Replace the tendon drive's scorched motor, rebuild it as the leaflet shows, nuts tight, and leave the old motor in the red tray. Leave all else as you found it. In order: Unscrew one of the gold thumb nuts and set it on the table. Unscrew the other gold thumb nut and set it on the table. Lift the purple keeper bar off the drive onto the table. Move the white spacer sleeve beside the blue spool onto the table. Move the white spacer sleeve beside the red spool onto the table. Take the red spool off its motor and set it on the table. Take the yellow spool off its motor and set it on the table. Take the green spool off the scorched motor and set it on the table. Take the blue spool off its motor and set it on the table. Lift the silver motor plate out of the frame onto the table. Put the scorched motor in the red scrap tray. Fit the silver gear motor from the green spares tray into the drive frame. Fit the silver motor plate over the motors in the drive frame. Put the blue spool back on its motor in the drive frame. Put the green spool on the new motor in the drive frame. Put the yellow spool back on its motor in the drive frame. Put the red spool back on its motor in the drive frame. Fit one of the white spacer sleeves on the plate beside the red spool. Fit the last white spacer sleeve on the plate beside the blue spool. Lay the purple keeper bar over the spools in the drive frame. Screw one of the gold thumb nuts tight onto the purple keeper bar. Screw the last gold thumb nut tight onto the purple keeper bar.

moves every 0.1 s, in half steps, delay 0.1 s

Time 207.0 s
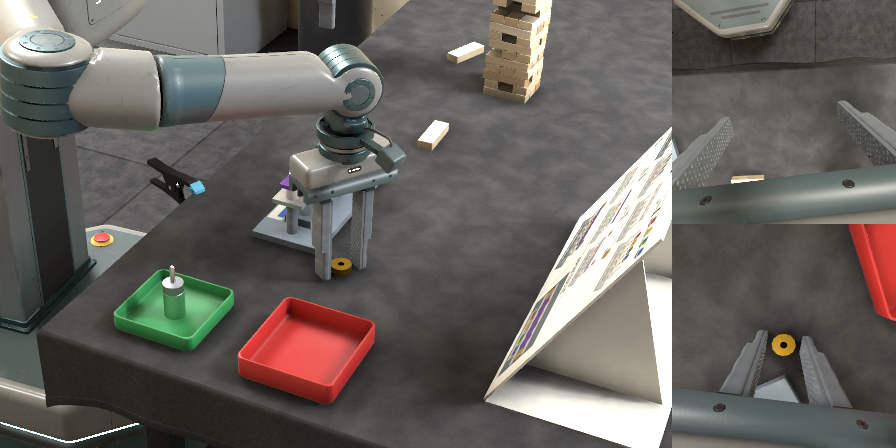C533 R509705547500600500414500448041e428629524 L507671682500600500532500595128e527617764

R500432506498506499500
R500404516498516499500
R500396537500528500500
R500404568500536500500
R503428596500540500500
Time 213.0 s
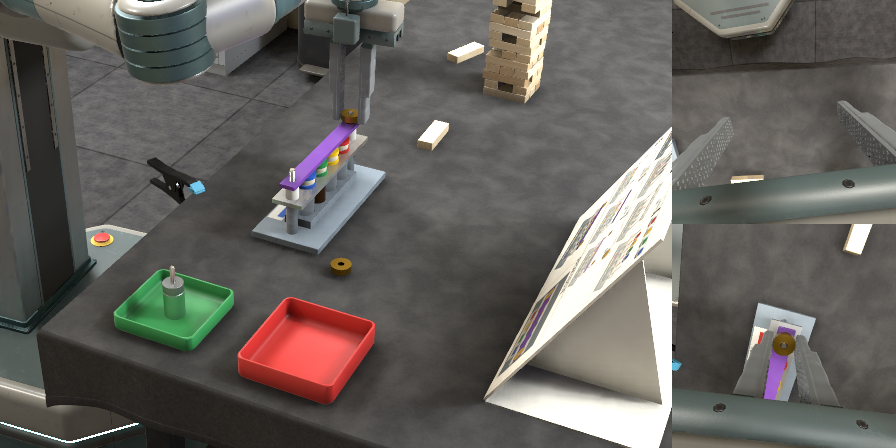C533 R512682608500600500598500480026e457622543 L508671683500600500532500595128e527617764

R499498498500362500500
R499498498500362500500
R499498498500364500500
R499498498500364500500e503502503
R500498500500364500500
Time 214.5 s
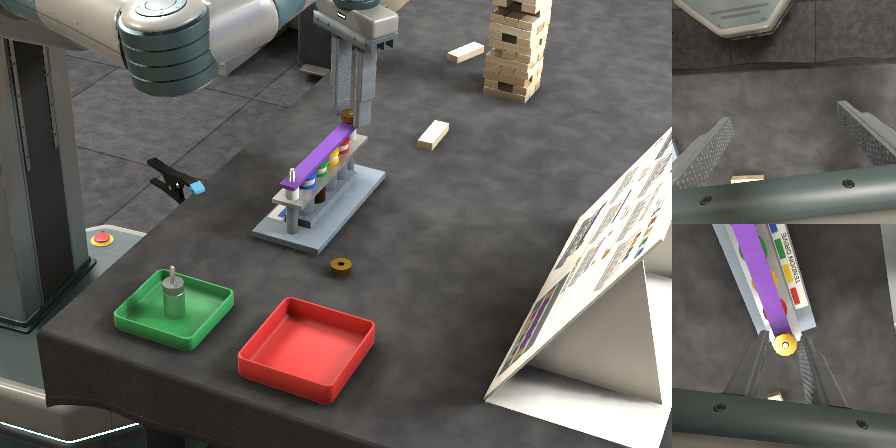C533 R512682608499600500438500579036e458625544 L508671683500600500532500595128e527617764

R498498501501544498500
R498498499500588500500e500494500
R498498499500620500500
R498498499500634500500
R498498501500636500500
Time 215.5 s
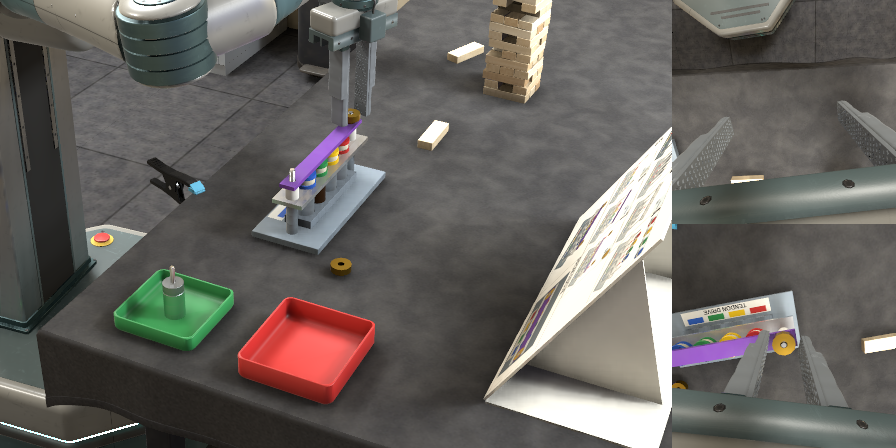C533 R512681608500600500575500566036e457623543 L508671683500600500532500595128e527618764

R498498499500636500500
R498498501501636498500e498488499
R498498501501636498500
R498498501500636500500
R498498499500638500500
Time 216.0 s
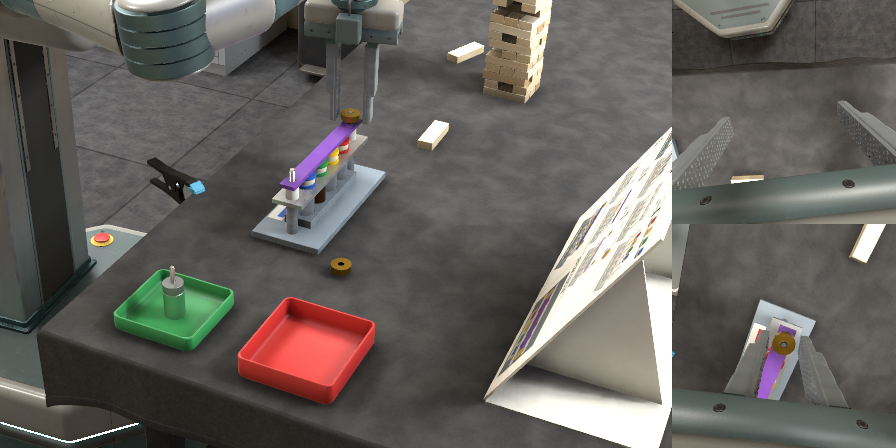C533 R512681608500600500596500471036e457621543 L508671683500600500532500595128e527618764

R500498500500638500500
R500498500500636500500
R498498501500636500500
R498498501500636500500e501490502
R498498501501636498500
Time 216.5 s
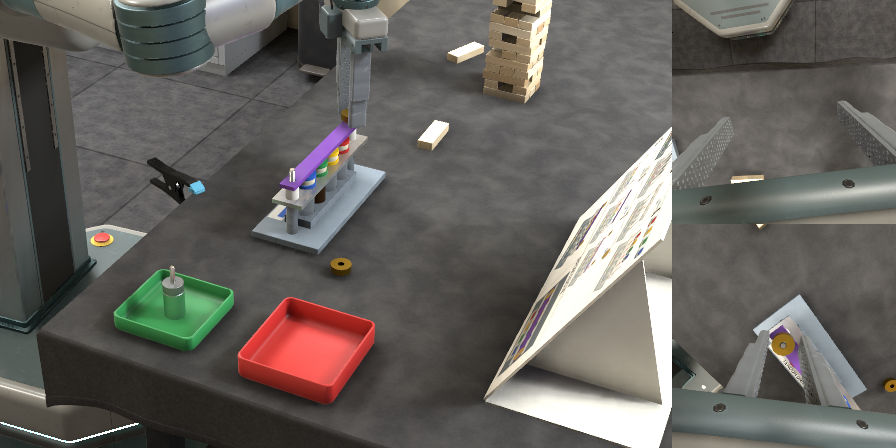C533 R512681608499600500525500403036e457619543 L508671683500600500532500595128e527618764

R498498499499636498500
R498498499500636500500
R498498499500636500500
R498498499500636500500e503488505
R498498499500636500500
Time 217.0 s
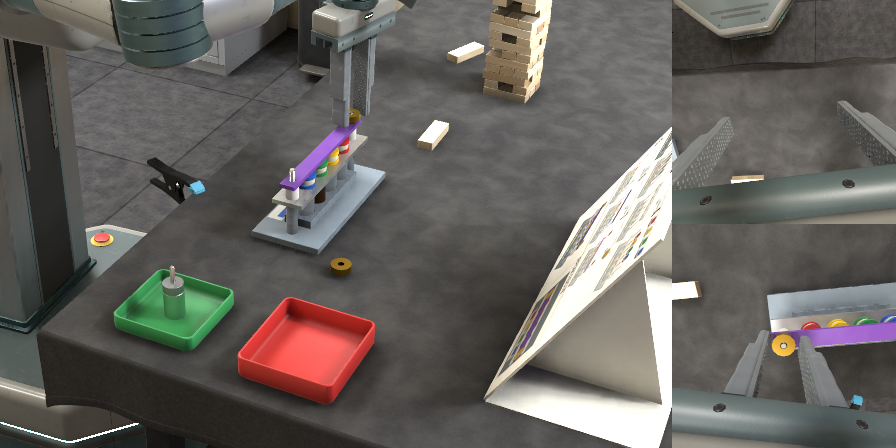C533 R512681608500600500431500428036e456617543 L508671683500600500532500595128e527617764

R498498501500636500500
R498498501500636500500
R498498501500630500500
R498498499500592500500
R498498499500548500500
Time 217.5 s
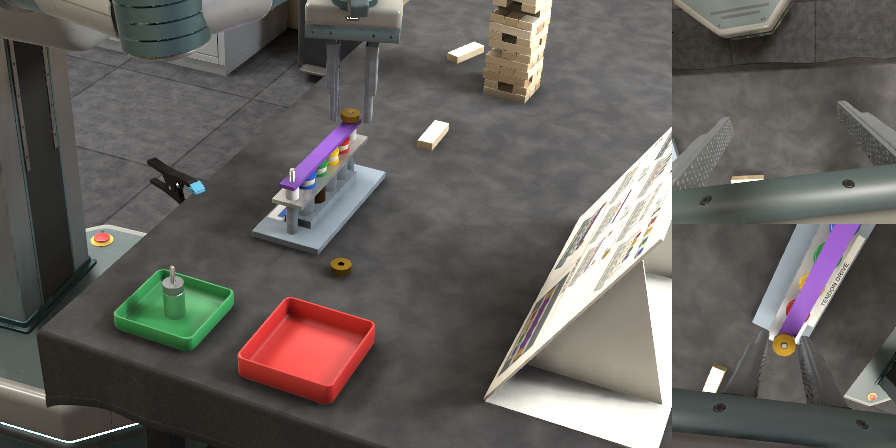C533 R512681608500600500402500519036e456615543 L508671683500600500532500595128e527617764

hold
hold
hold
R498498501500500500463
hold
hold
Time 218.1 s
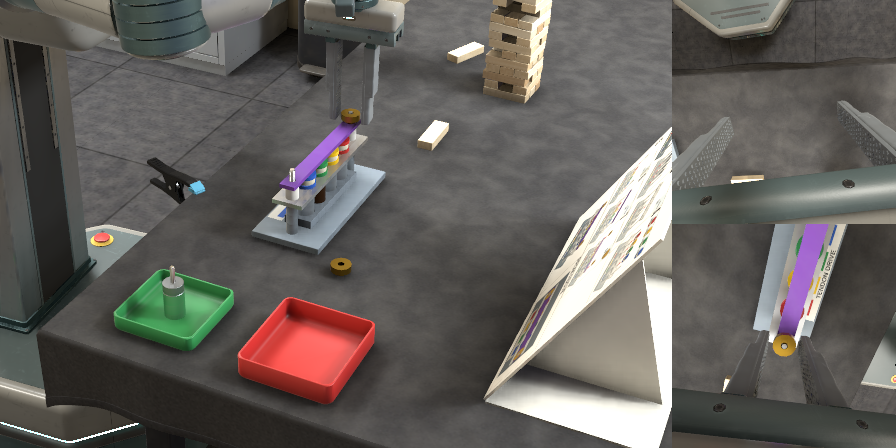C533 R512681607500600500405500531034e456614543 L508671683500600500532500595128e527617764

hold
R499498502500492500500e505496505
R499498502500454500500e503500503
R499498502500410500500
R499498502500378500500
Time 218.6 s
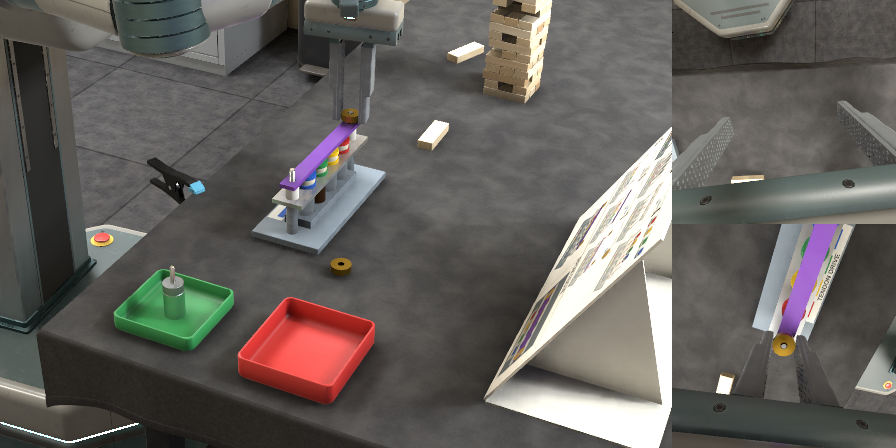C533 R512681608500600500402500517027e456614543 L507671683500600500532500595128e527618764

R499498502500368500500
R498498501500364500500
R498498501500364500500e501510498
R498498501500364500500
R498498501500364500500
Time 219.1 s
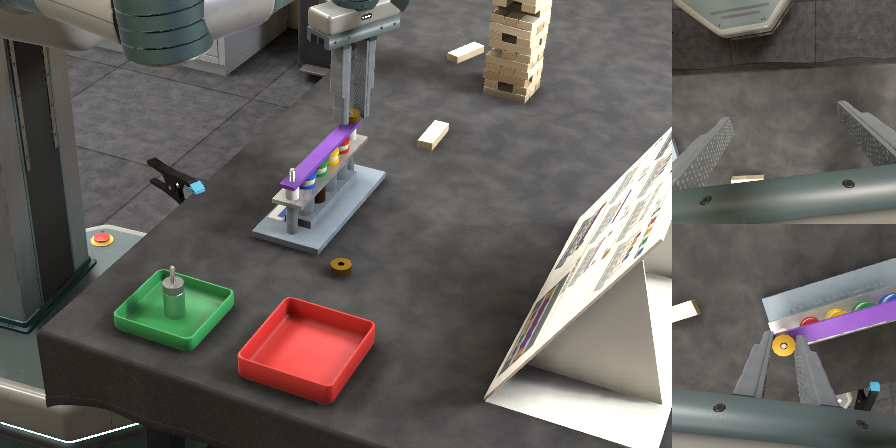C533 R512681608500600500431500428027e457617543 L508671683500600500532500595128e527617764

R498498501500364500500
R498498499500364500500
R498498499500364500500
R498498499500364500500e502510501
R498498499500364500500
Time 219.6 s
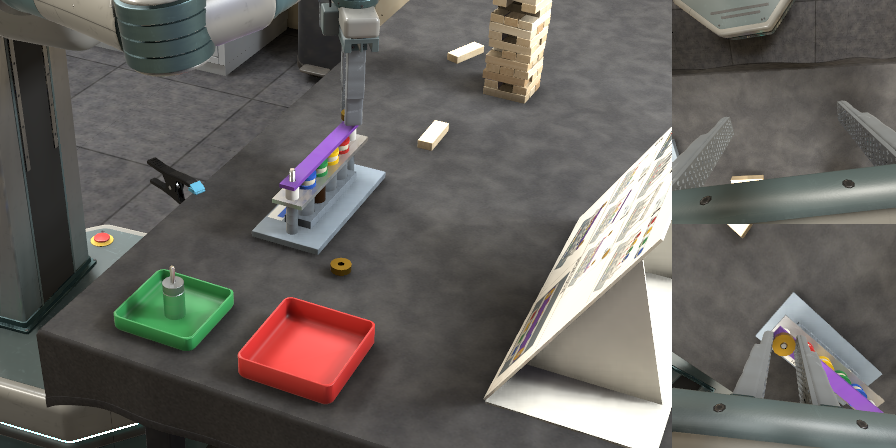C533 R512681608500600500525500403027e457619543 L508671683500600500532500595128e527617764

R498498499500362500500
R498498499500362500500
R499498498500364500500
R499498498500364500500e503506503
R499498498500364500500
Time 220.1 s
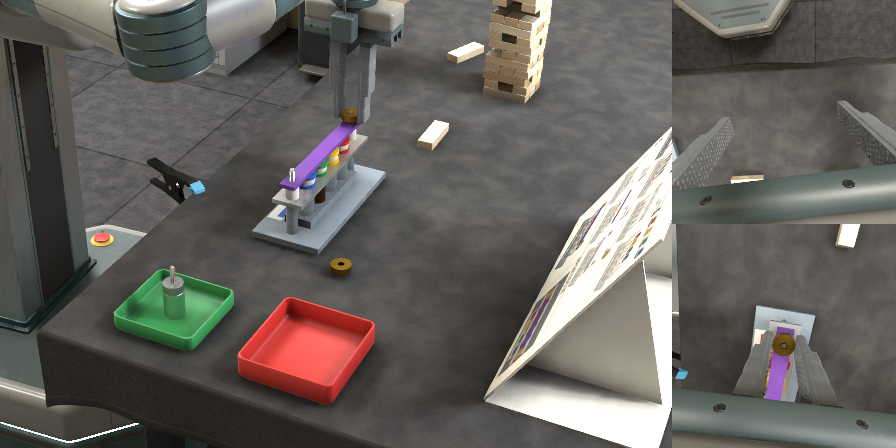C533 R512681608500600500596500471027e457621543 L508671683500600500532500595128e527617764

R499498498500364500500
R499498498500364500500
R499498498500364500500
R499498498500364500500e503504503
R501498498498364499500
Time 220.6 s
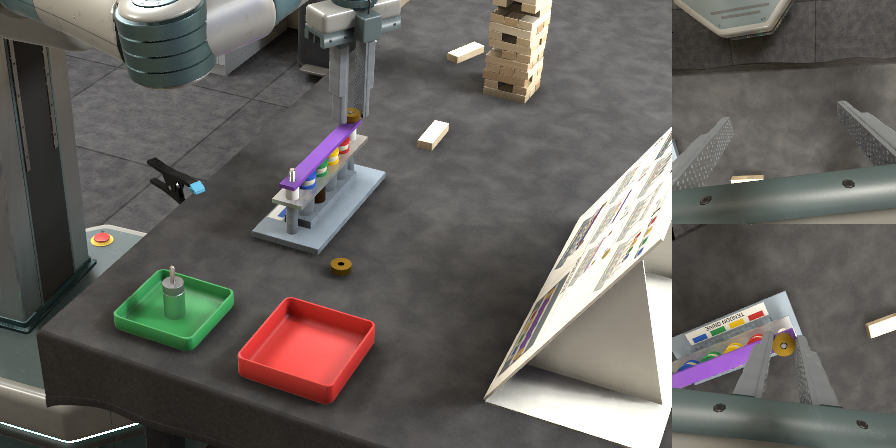C533 R512681608500600500575500566027e457623543 L508671683500600500532500595128e527617764

R501498498498364499500
R501498498498364499500
R501498498500364500500
R501498498500364500500
R501498498501370498500
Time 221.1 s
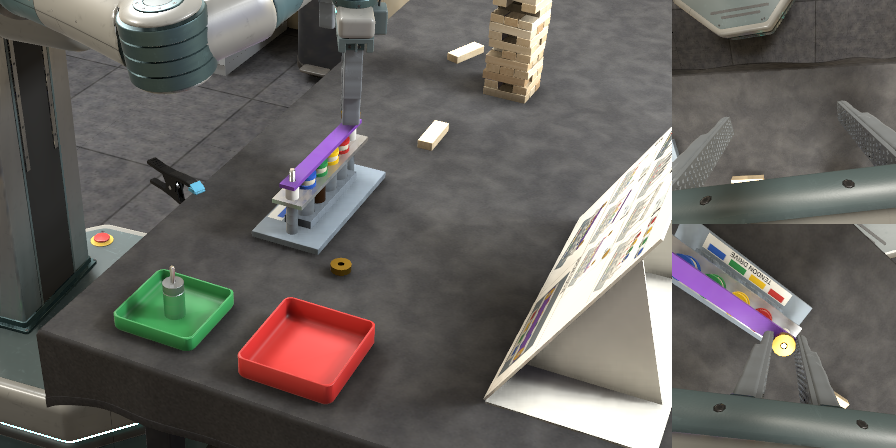C533 R511681608499600500484500599027e457624543 L507671683500600500532500595128e527617764

R500498500501408498500e500500500
R500498500501452498510
hold
hold
hold
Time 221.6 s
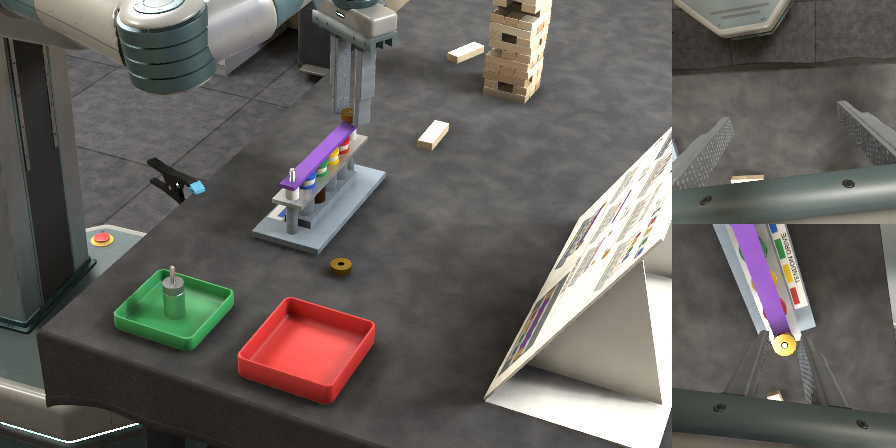C533 R512681608500600500438500578037e457624543 L508671683500600500532500595128e527617764

R498498501500508500500
R498498499500546500500
R498498499500588500500
R498498499500620500500
R498498501500632500500
R498498501500636500500
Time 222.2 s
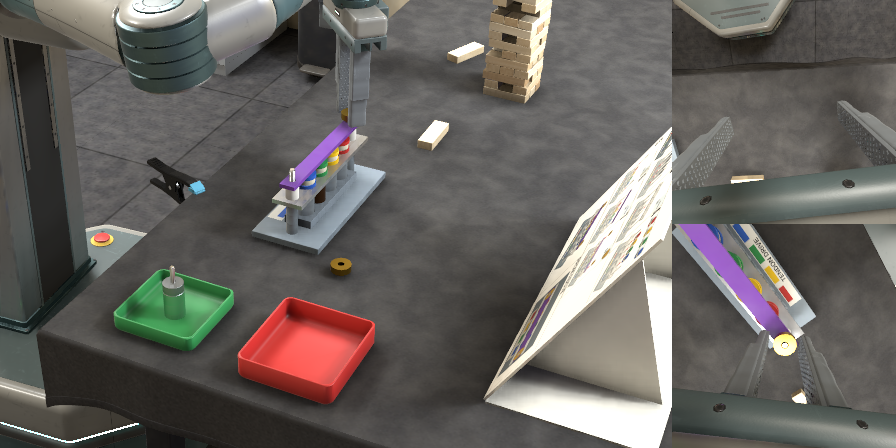C533 R512681607500600500474500597037e457624543 L508671683500600500532500595128e527617764

R499498502500636500500e500492500
R500498500500636500500
R498498499500636500500
R498498501500636500500
R498498501500636500500
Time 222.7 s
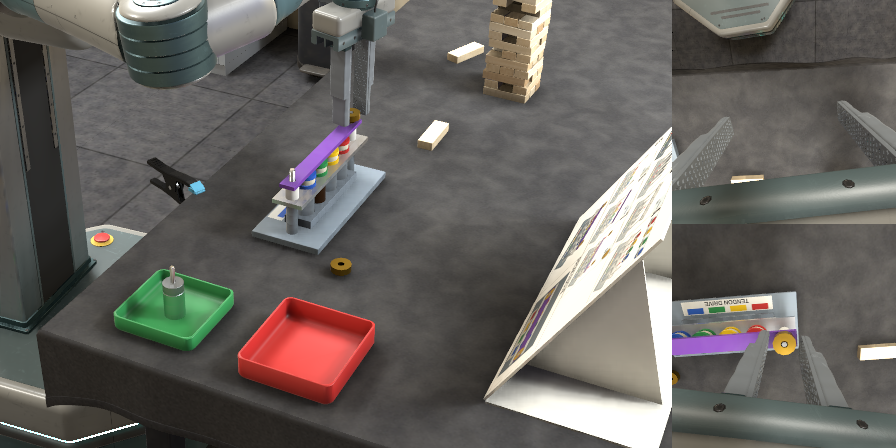C533 R512681608500600500568500573037e457623543 L508671683500600500532500595128e527617764

R499498502500636500500e501490502
R500498500501638498500
R498498499501638498500
R496498499500636500500
R498498499500636500500
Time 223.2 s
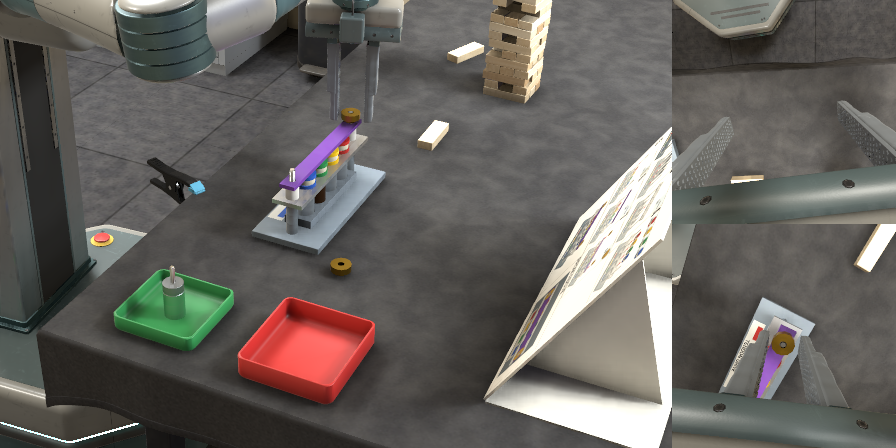C533 R512681608500600500598500480037e457621543 L508671683500600500532500595128e527618764

R498498501500636500500e501490502
R499498502500636500500
R498498501500636500500
R498498499500636500500
R498498499500636500500
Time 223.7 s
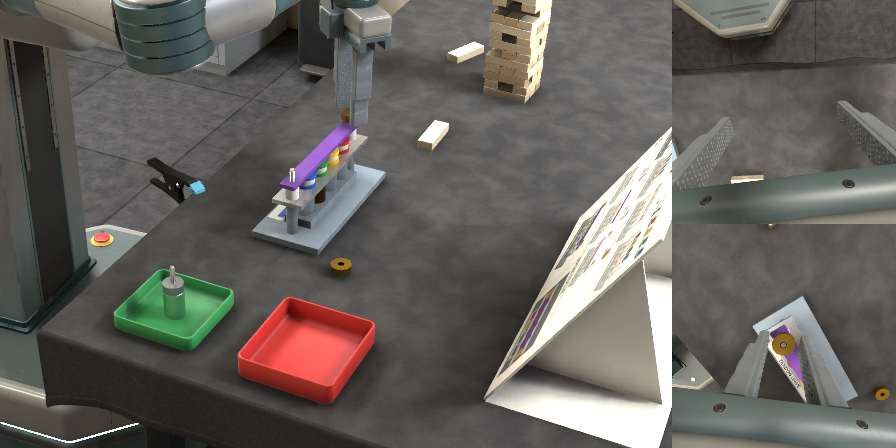C533 R512681608500600500535500406037e457619543 L508671683500600500532500595128e527618764

R498498499498636499500e501490502
R498498499498636499500
R498498501498636499500
R498498501501636498500
R498498501501636498500e499486502
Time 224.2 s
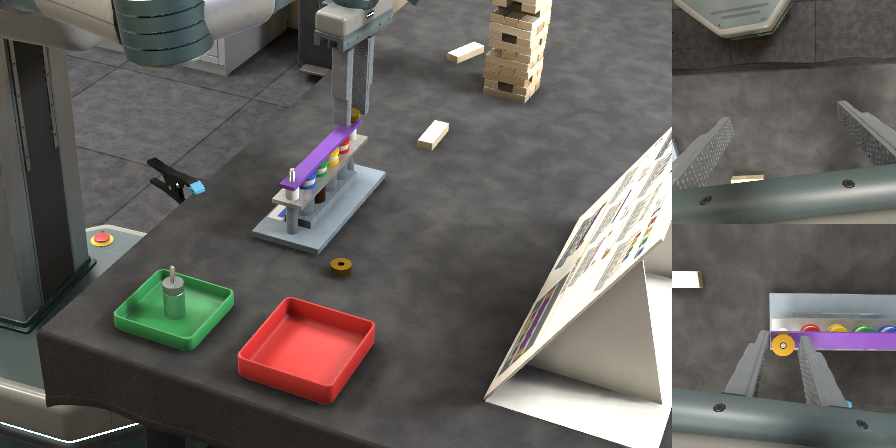C533 R512681608500600500439499421037e457617543 L508671683500600500532500595128e527617764

R498498499500636500500
R498498499500636500500
R499498502500630500500
R498498501500592500500
R498498499500548500500
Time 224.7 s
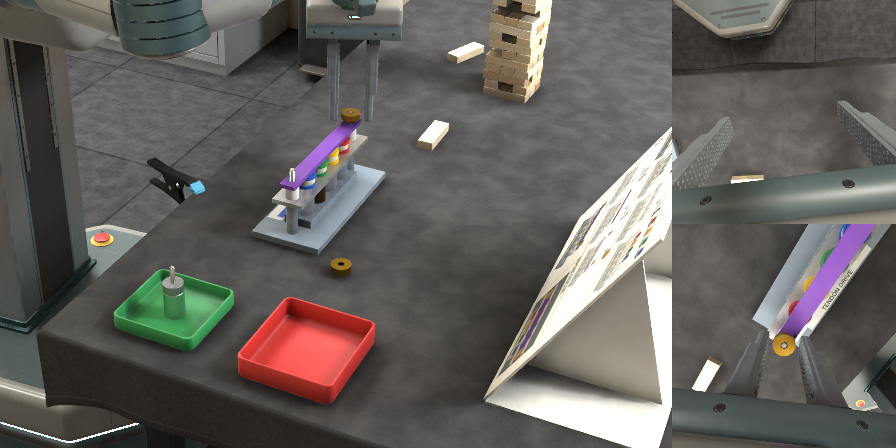C533 R512681608500600500400500510037e456614543 L508671683500600500532500595128e527617764

R498498499
hold
hold
R498498501500500500463
hold
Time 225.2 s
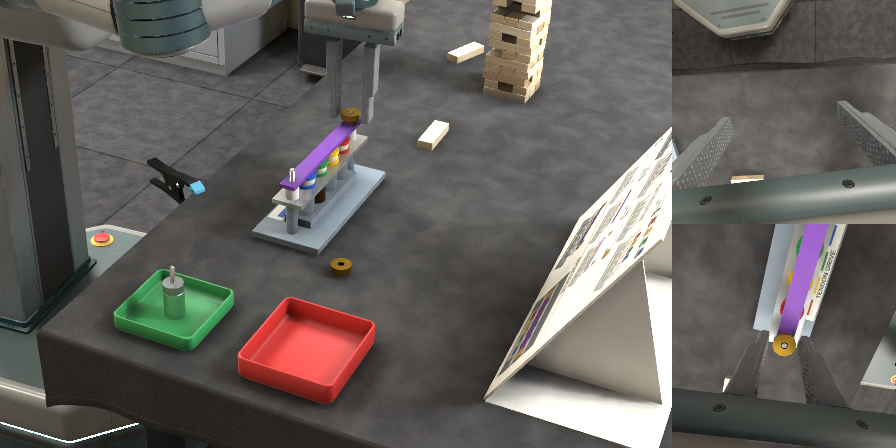C533 R512681608500600500405500530037e456614543 L508671683500600500532500595128e527617764

hold
hold
R500498500500492500500
R500498500500454500500
R500498500500412500500
R500498500500380500500e502506501
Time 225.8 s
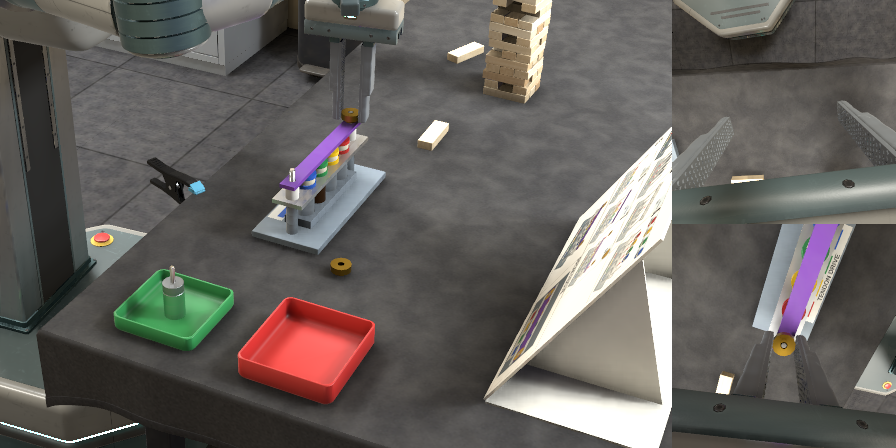C533 R512681608500600500401500517026e456614543 L507671683500600500532500595128e527617764

R498498499500368500500
R498498501500364500500
R498498501500364500500
R498498501500364500500
R498498501500364500500
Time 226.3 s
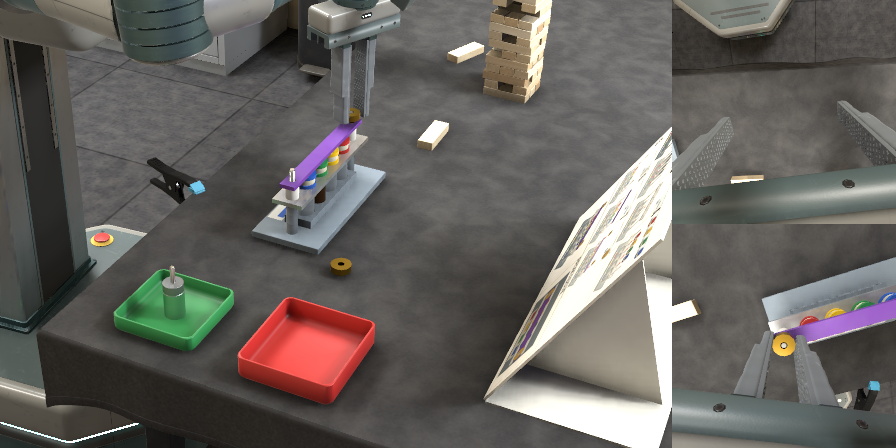C533 R512681608500600500431500428026e457616543 L508671683500600500532500595128e527617764

R498498499500362500500
R498498499500362500500e502510501
R498498499500364500500
R498498499500364500500
R498498499500364500500
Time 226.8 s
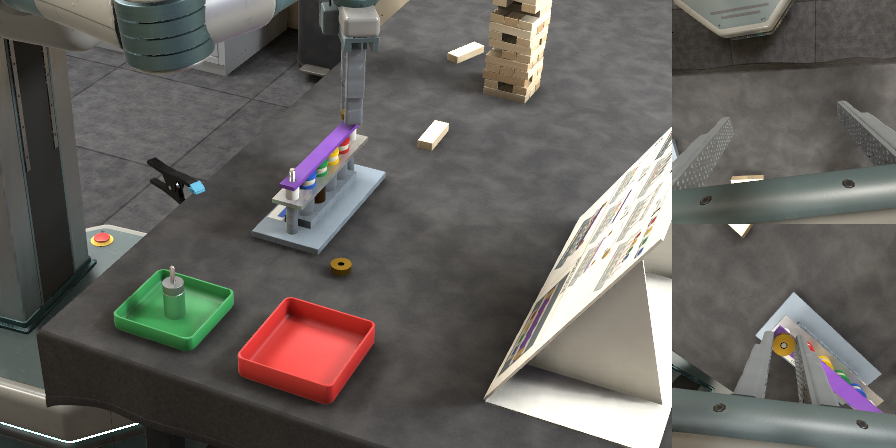C533 R512681608500600500525500403026e457618543 L508671683500600500532500595128e527617764

R498498499500364500500
R498498499500364500500e502508501
R498498499500364500500
R499498498500364500500
R499498498500364500500
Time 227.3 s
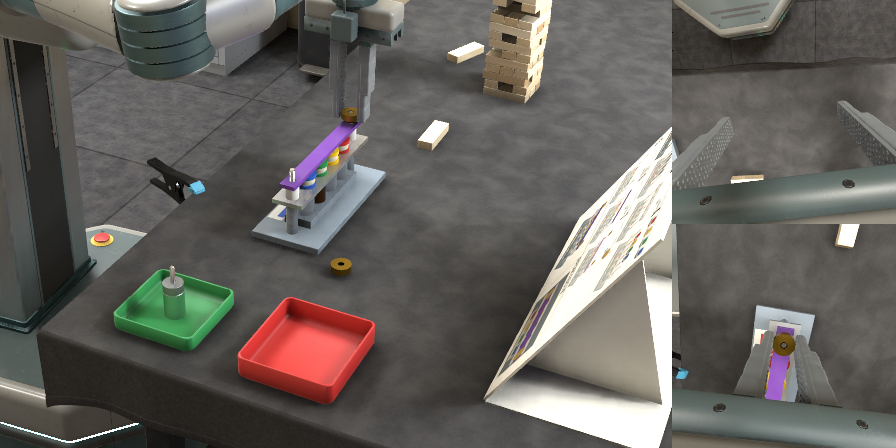C533 R512681608500600500596500471026e457621543 L508671683500600500532500595128e527617764

R499498498500364500500
R499498498500364500500
R499498498498364499500e503504503
R499498498498364499500
R499498498498362499500
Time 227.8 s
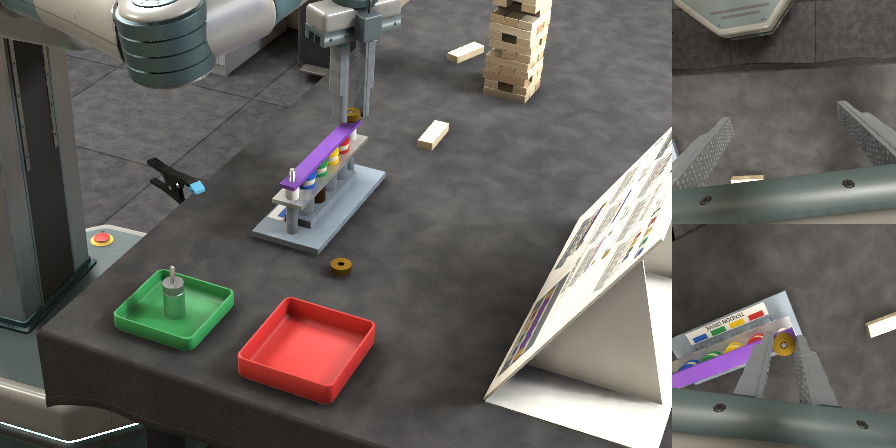C533 R512681608500600500575500566026e457623543 L507671683500600500532500595128e527617764

R501498498500362500500
R501498498500364500500
R501498498498364499500
R500498500499364498500e503504503
R500498500501372498500
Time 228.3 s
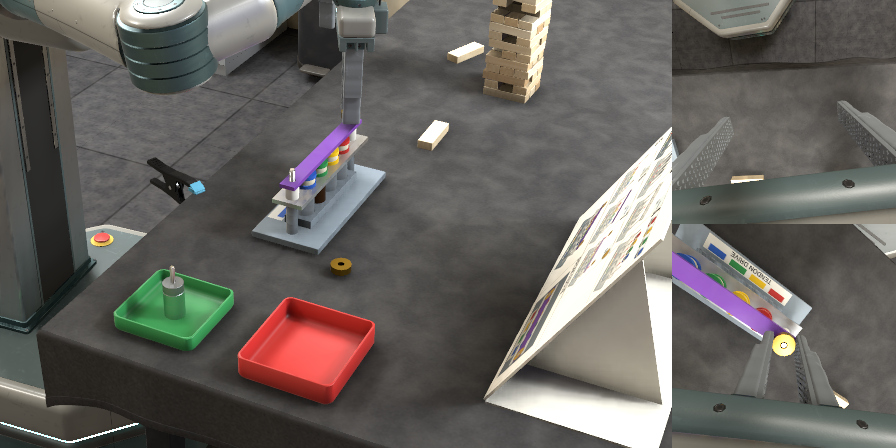C533 R512681608499600500484500599026e458625543 L507671683500600500532500595128e527618764

R500498500501408498500
R500498500500452500511
hold
R498498501500504500500
R498498501498546499500
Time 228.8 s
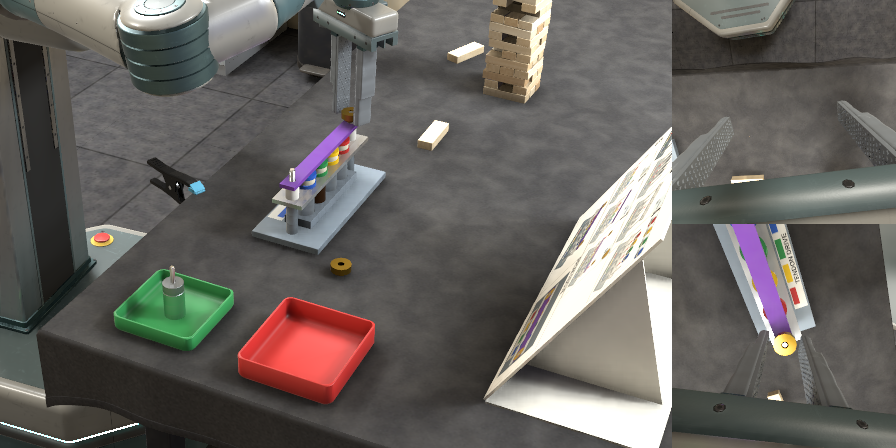C533 R512681608499600500438500578037e458625543 L508671683500600500532500595128e527617764

R498498501499590498500
R498498499500622500500
R498498499500632500500e497492497
R498498499500636500500
R498498501500636500500
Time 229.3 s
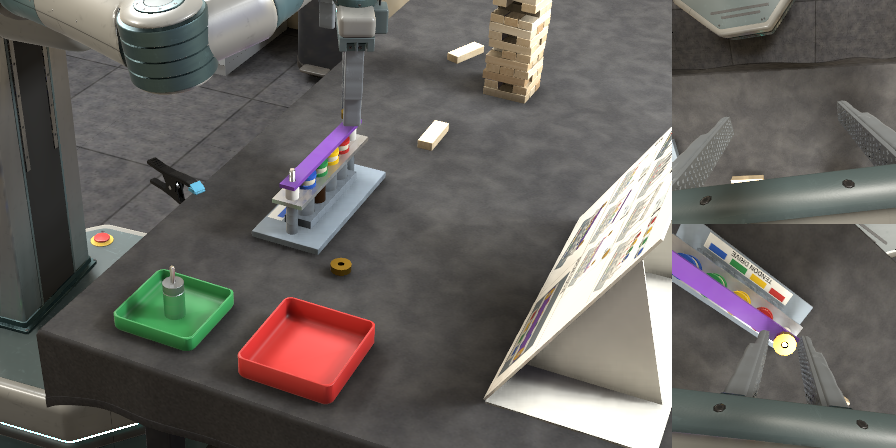C533 R512681608500600500504500600037e458624543 L508671683500600500532500595128e527617764

R498498501500636500500
R498498501501636498500
R498498499501636498500
R498498499500636500500e501490502
R500498500500636500500
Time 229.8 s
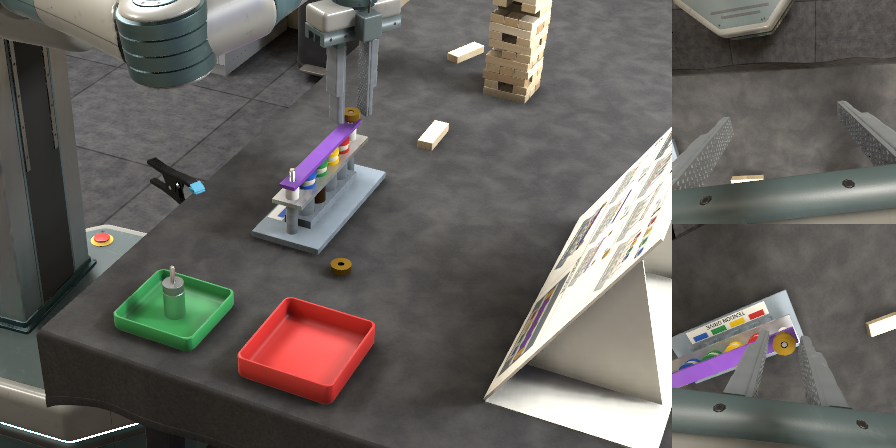C533 R512681608500600500587500549037e457623543 L508671683500600500532500595128e527618764

R499498502500636500500
R498498501500636500500
R498498501501636498500
R498498499501636498500e498488499
R498498499501636498500
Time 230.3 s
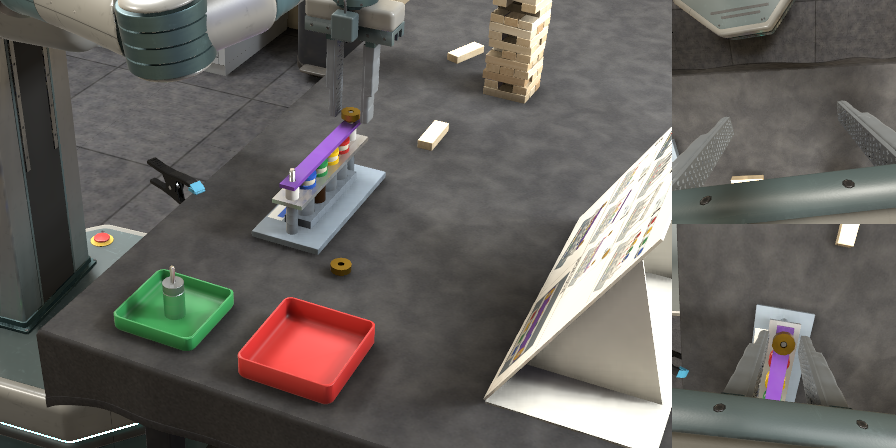C533 R512681608500600500588500452037e457621543 L508671683500600500532500595128e527618764

R498498499500636500500
R498498501500636500500
R498498499500638500500
R498498499500638500500
R498498499500636500500e498488499
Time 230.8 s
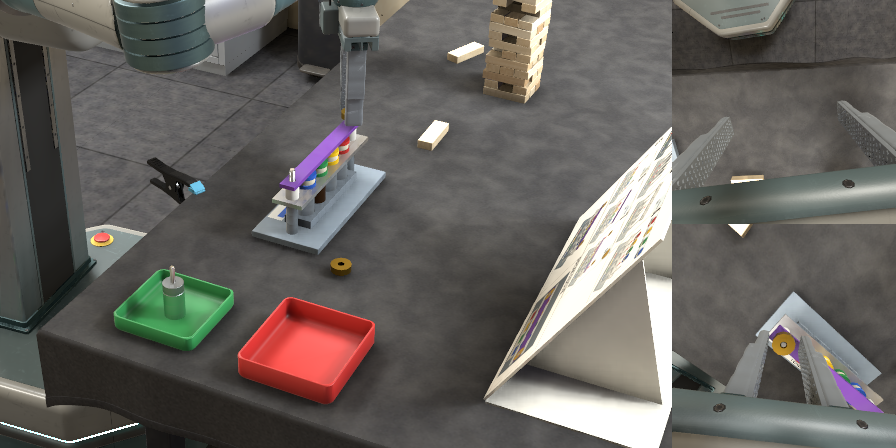C533 R512681608500600500505500400037e457618543 L508671683500600500532500595128e527617764

R498498501500636500500
R498498501500636500500
R498498501500636500500
R498498499500636500500
R498498499500636500500
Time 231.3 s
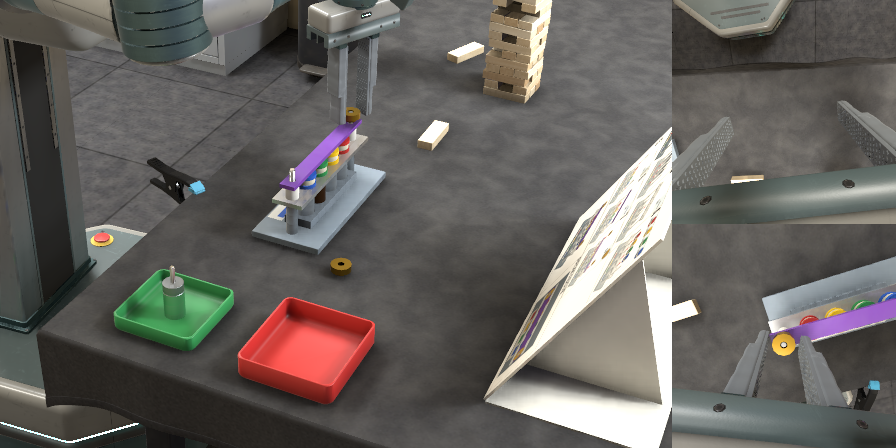C533 R512681608500600500418500443037e456616543 L508671683500600500532500595128e527617764

R498498499500636500500e499486502
R499498502500628500500
R499498502498592499500
hold
R498498499
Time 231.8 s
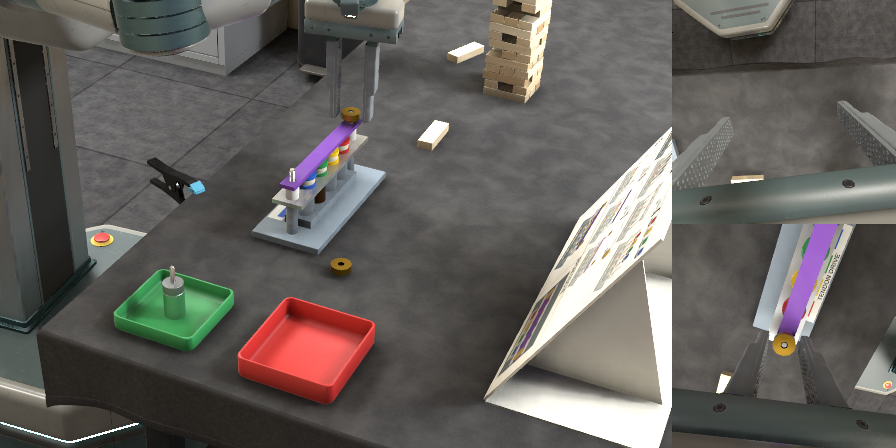C533 R512681608500600500404500527037e456613543 L507671683500600500532500595128e527617764

R498498499500502500500
hold
R498498499500500500463
hold
hold
hold
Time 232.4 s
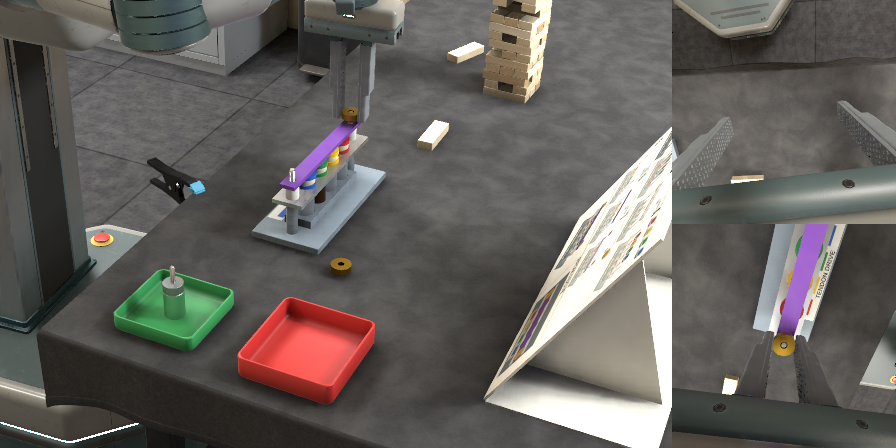C533 R512681608500600500405500530025e456613544 L507671683500600500532500595128e527617764

R498498499500492500500
R498498499500456500500
R498498499500412500500
R498498499500380500500
R498498499500366500500
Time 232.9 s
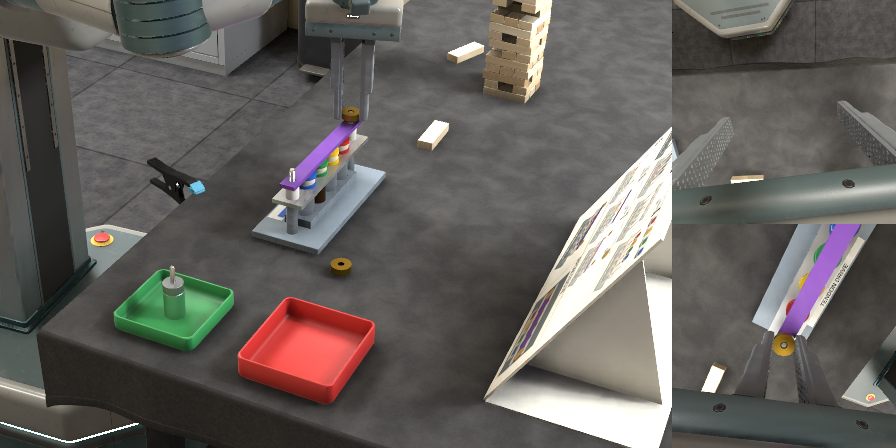C533 R512681608500600500400500500025e456614543 L508671683500600500532500595128e527617764

R498498501500364500500
R498498501500364500500e502508501
R498498501500364500500
R498498499500364500500
R498498499500364500500
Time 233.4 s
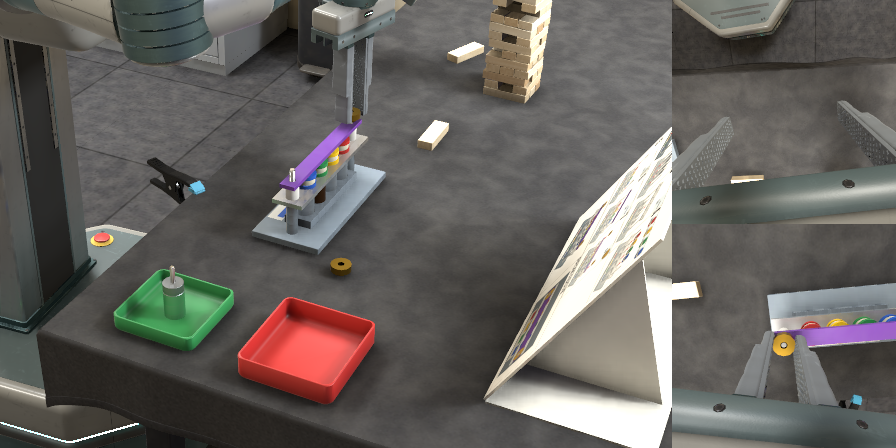C533 R512681608500600500447500415025e457616543 L508671683500600500532500595128e527617764

R498498499500364500500
R498498499500364500500
R498498499500362500500
R498498499500362500500e502508501
R498498499500364500500
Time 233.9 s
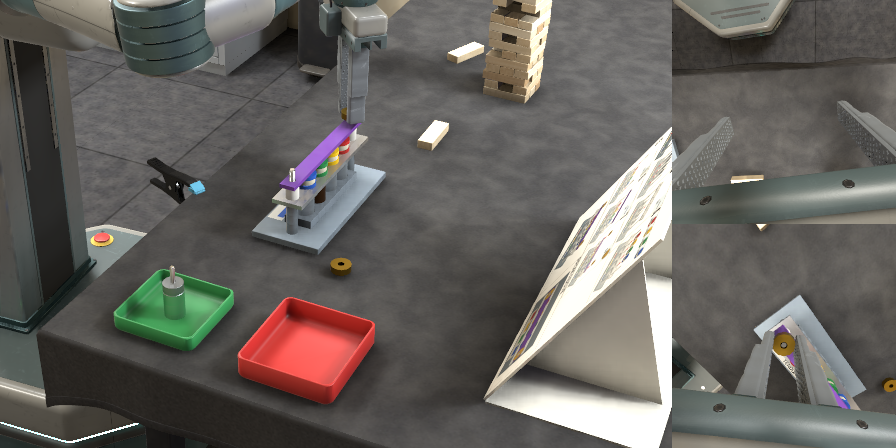C533 R512681608500600500544500410025e457619543 L508671683500600500532500595128e527617764

R498498499500364500500
R498498499500364500500
R498498499500364500500
R499498498500364500500
R499498498498364499500e503502503
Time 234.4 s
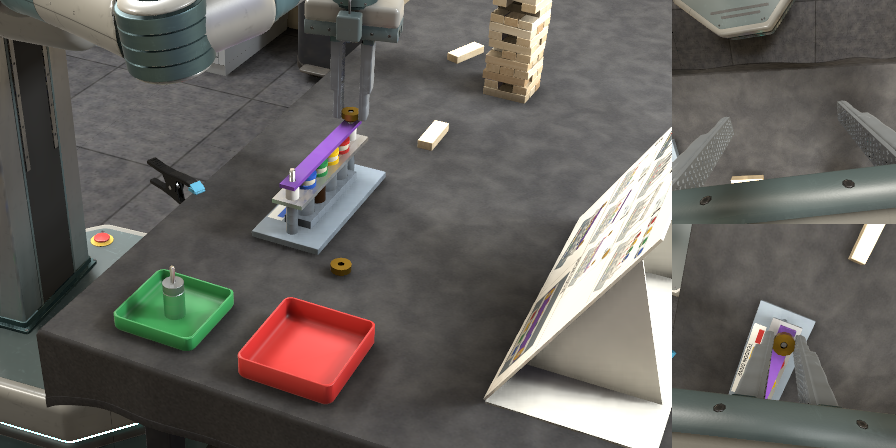C533 R512681608500600500600500490025e457621543 L508671683500600500532500595128e527617764

R499498498498364499500
R499498498500364500500
R499498498500364500500
R499498498500364500500
R499498498498364499500
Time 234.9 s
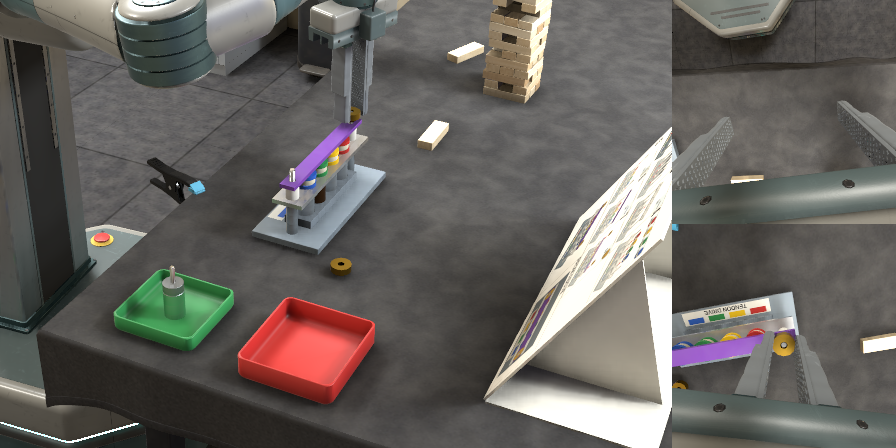C533 R512681608500600500561500580025e457623543 L508671683500600500532500595128e527617764

R500498500498364499500
R500498500500362500500e503502503
R500498500500362500500
R500498500501370498500
R500498500501410498500
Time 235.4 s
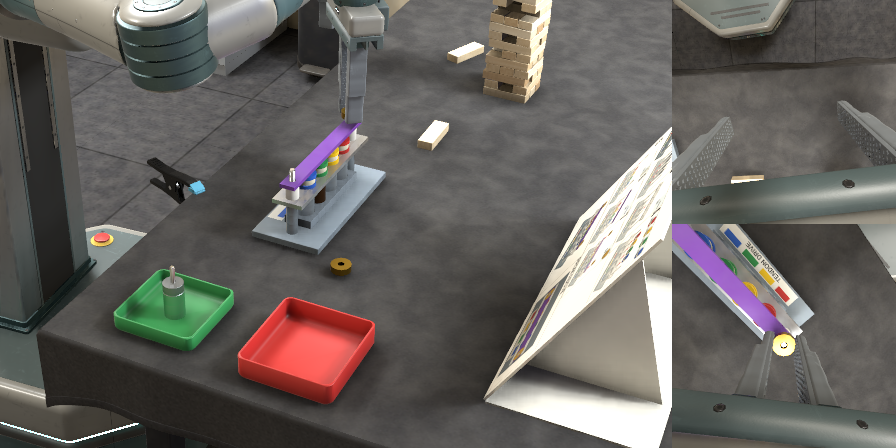C533 R512681608499600500464500593025e458624543 L507671683500600500532500595128e527618764

R500498500501452498512
hold
hold
hold
R498498501500508500500
